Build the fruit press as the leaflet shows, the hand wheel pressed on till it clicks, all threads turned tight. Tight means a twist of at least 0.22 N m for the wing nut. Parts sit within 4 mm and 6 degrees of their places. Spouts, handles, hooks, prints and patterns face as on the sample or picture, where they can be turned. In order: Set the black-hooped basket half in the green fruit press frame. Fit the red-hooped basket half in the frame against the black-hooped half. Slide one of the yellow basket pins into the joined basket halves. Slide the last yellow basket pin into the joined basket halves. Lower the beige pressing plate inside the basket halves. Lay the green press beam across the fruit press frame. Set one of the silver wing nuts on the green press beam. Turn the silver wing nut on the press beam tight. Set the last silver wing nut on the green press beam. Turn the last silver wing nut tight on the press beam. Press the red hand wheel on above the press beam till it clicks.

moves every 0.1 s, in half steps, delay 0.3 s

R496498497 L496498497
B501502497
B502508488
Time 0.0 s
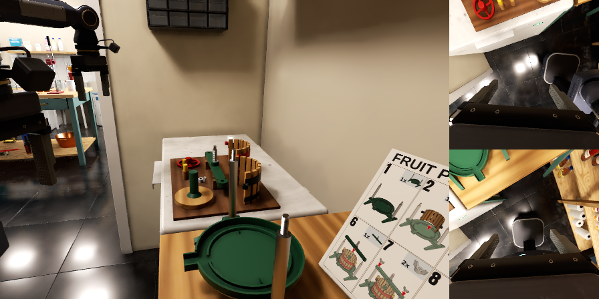C519 R436542316500600500483500401110e371476272 L395530460500600500483500401110e348469398

B504516475
B506524462
B509531452
B511537444
R500500500 B513542435
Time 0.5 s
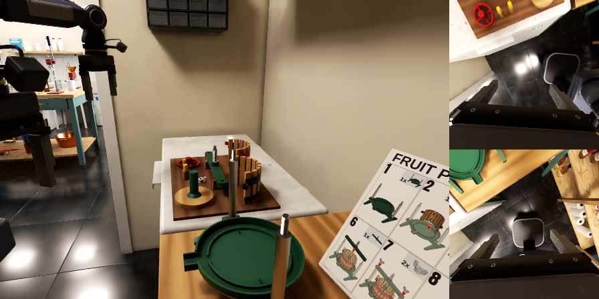C519 R437542314500600500478500403110e371476273 L403530460500600500478500403110e352469400

B514546429
B514547426
B515549423
B515549423
B515547426
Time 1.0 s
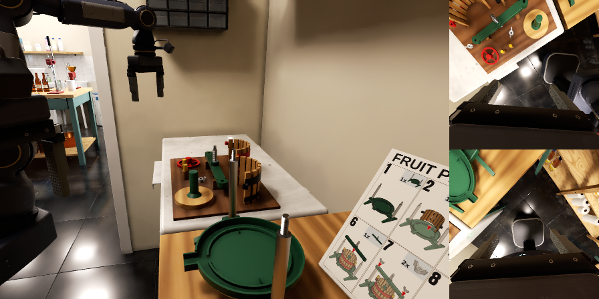C519 R443542308500600500453500412110e368476286 L449530458500600500453500412110e384469413

B514543432
B512538440
B509533448
B507527459
B505520469
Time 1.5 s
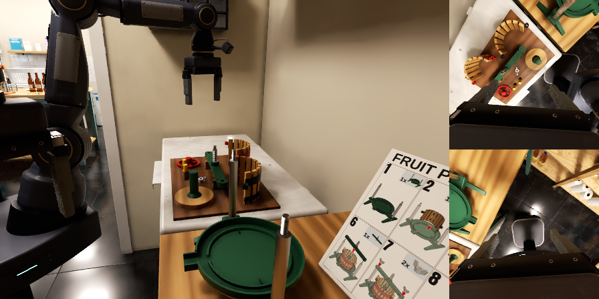C519 R447542300500600500433500426110e368476296 L489530444499600500433500426110e412469416

B503512481
hold
hold
hold
hold
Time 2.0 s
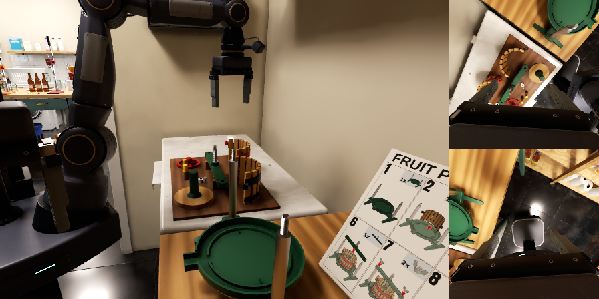C519 R447542296500600500424500434110e369476303 L507530434499600500424500435110e430469415

hold
hold
hold
L504506504500504500500
L518518509500512500500
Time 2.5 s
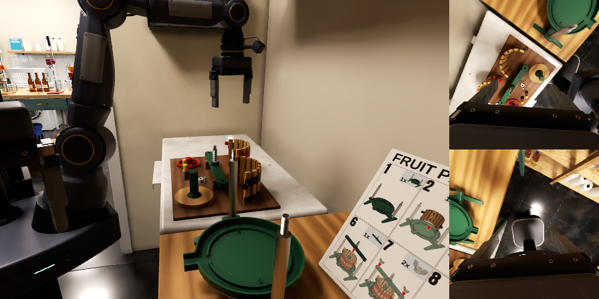C519 R447542296499600500425500434110e369476303 L506530434500600500424500435110e430469415

L536534518500520500500
L550546524499528498500
L559558529499534498500
L562566530499534498460
L555574526502534499460
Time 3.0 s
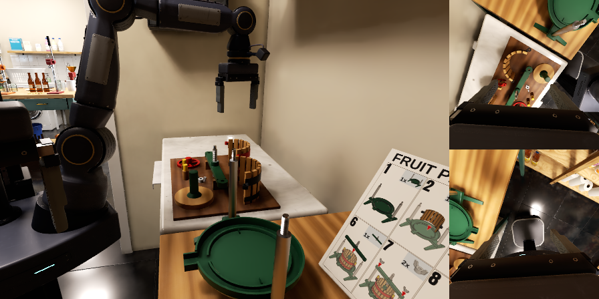C519 R447542296500600500425500434110e369476303 L514537437499600500416499446110e439471416

L547584524502534499460
L534590519501526497500
L521588512499518498500
L509576505499510498460
L504556503501502497460
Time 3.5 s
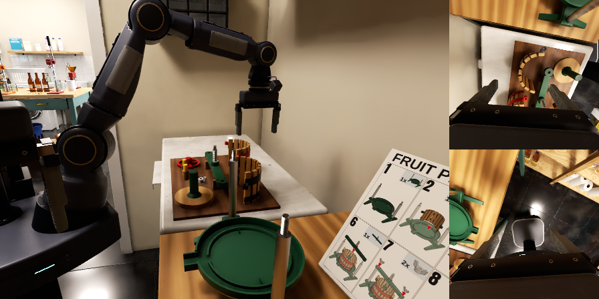C519 R447542296500600500425500434110e369476303 L528556444499600500404499472103e455478418

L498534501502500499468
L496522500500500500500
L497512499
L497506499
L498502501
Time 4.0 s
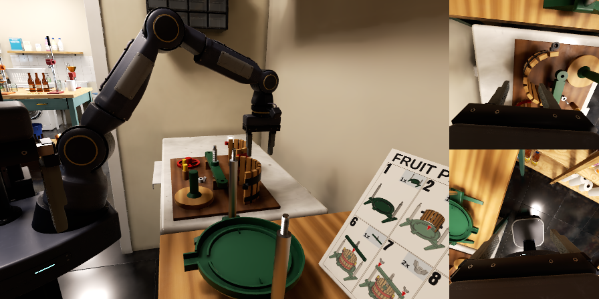C519 R447542296500600500425500434110e369476303 L530574445500600500402500478047e463483420

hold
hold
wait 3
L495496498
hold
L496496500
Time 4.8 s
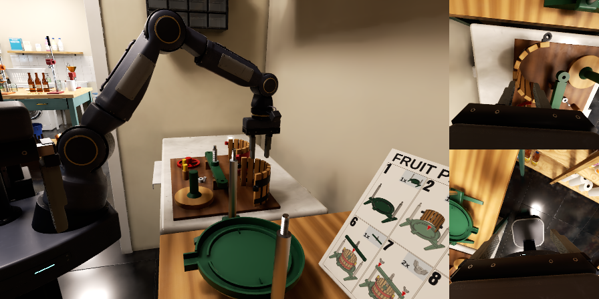C519 R447542296500600500425500434110e369476303 L530575445500600500402500478038e463483420

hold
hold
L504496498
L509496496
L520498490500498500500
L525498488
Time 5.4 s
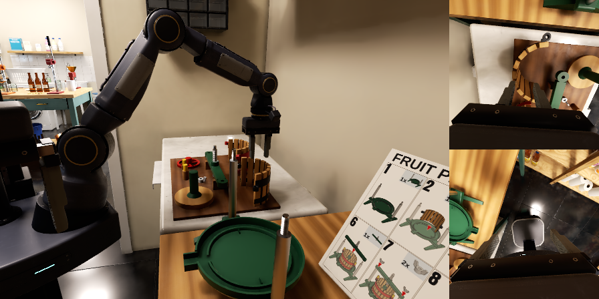C519 R447542296500600500425500434110e369476303 L530574445500600500402500478038e463483420

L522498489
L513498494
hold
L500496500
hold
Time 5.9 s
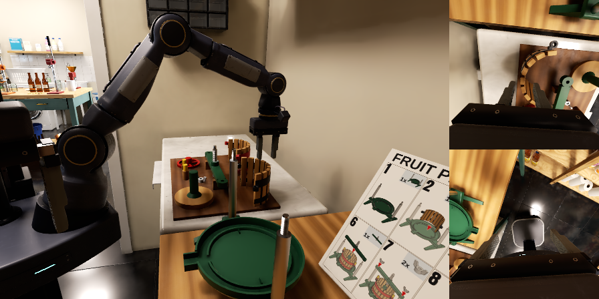C519 R447542296500600500425500434110e369476303 L536574442500600500403500477038e467486420

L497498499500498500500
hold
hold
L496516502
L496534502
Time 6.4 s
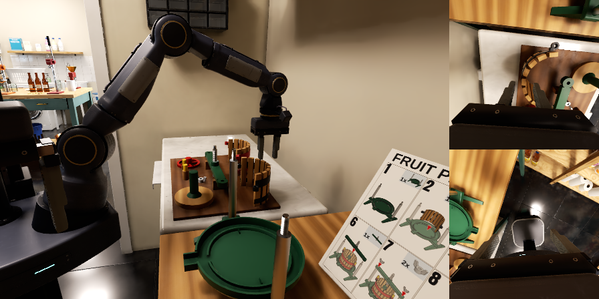C519 R447542296500600500425500434110e369476303 L537574442500600500403500476038e467486420

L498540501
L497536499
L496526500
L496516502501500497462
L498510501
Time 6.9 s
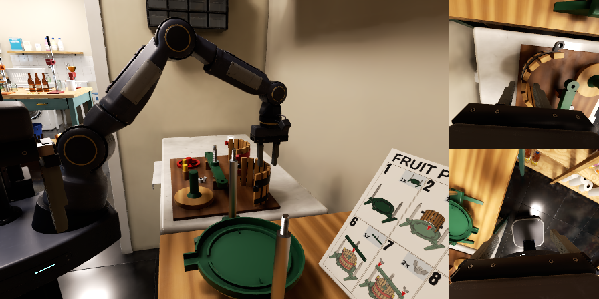C519 R447542296500600500425500434110e369476303 L537582442500600500403500476038e470488420

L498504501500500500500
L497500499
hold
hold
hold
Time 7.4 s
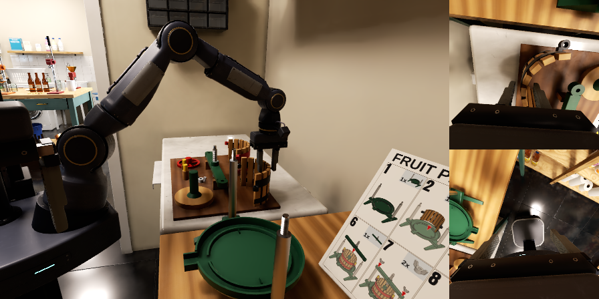C519 R447542296500600500425500434110e369476303 L537585442500600500403500476028e471489420

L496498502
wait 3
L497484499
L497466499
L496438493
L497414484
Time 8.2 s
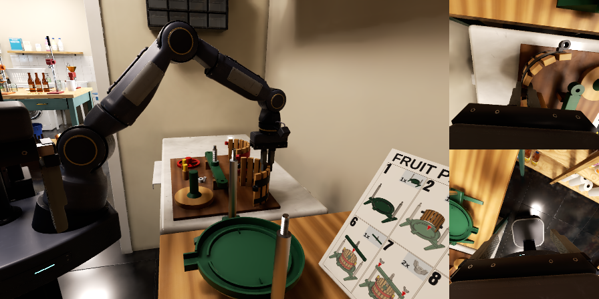C519 R447542296500600500425500434110e369476303 L537585442500600500403500476011e470489420

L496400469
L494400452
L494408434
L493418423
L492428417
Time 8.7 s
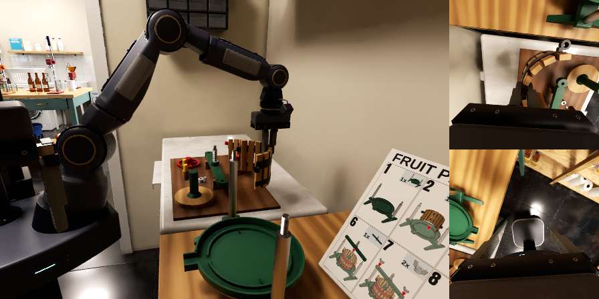C519 R447542296500600500425500434110e369476303 L536563435500600500403500476011e463482417

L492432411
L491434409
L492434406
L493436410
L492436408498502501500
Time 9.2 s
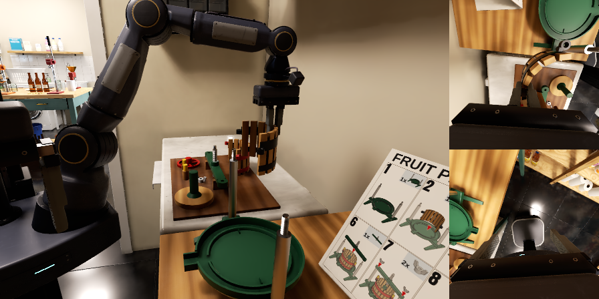C519 R447542296500600500425500434110e369476303 L535544412500600500403500476011e456477413

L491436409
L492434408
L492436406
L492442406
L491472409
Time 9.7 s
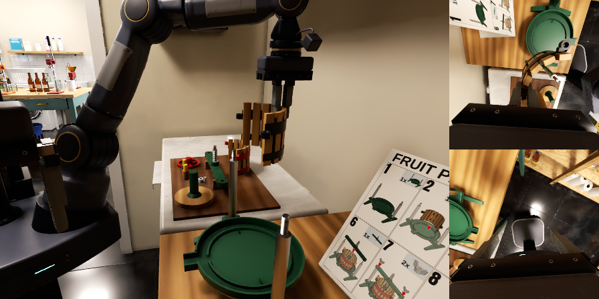C519 R447542296500600500425500434110e369476303 L533529390500600500403500477011e457477409

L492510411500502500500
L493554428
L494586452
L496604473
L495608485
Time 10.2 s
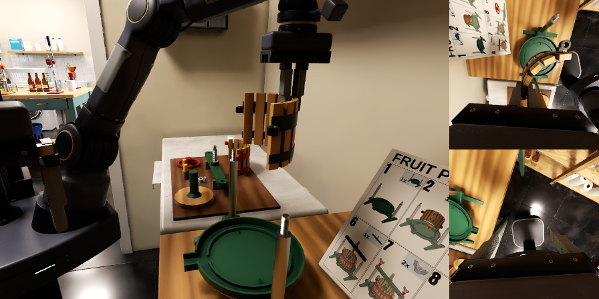C519 R447542296500600500425500434110e369476303 L532523365500600500402500478011e463479400

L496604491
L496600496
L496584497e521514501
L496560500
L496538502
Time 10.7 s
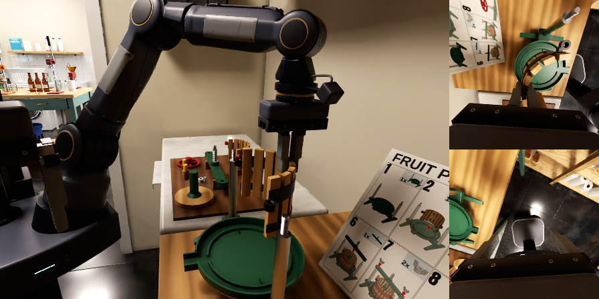C519 R447542296500600500425500434110e369476303 L531555358500600500402500478011e465481399

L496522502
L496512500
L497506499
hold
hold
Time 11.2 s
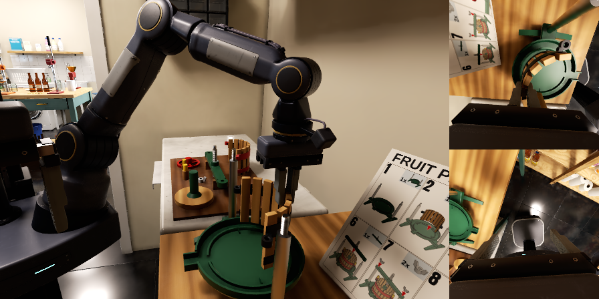C519 R447542296500600500425500434110e369476303 L531566358500600500402500478011e468483399

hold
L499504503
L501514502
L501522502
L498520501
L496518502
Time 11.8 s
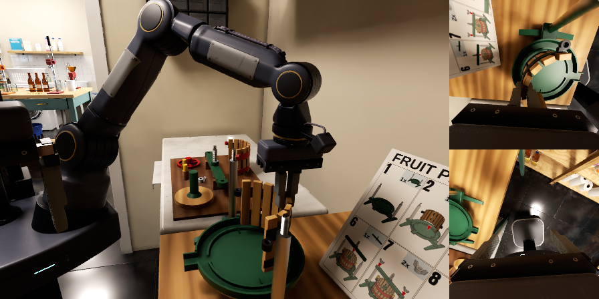C519 R447542296500600500425500434110e369476303 L532568359500600500402500478011e469483399

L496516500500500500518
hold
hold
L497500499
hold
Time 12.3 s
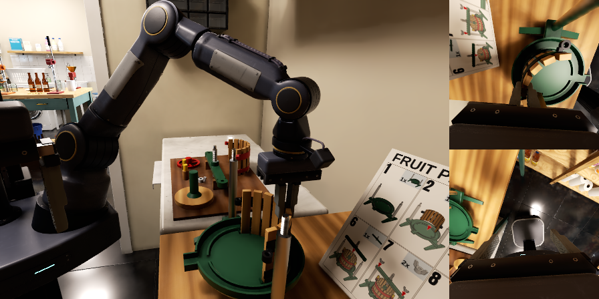C519 R447542296500600500425500434110e369476303 L532573359500600500402500478018e471485398

hold
L497484499
L496466502
L495444509
L496430524500502500500
L494436556500504500500
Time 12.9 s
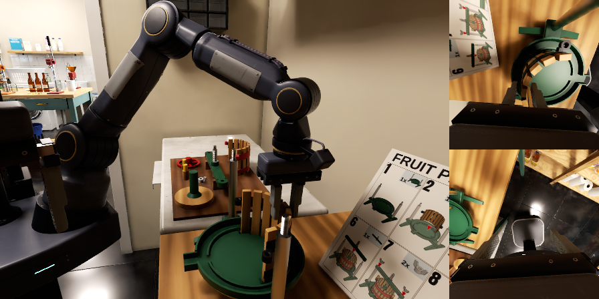C519 R447542296500600500425500434110e369476303 L532571359500600500402500478029e470484399

L492452589500504500500
L492470602500506500500
L492480606500510500500
L491488609500510500500
L490494610500508500500
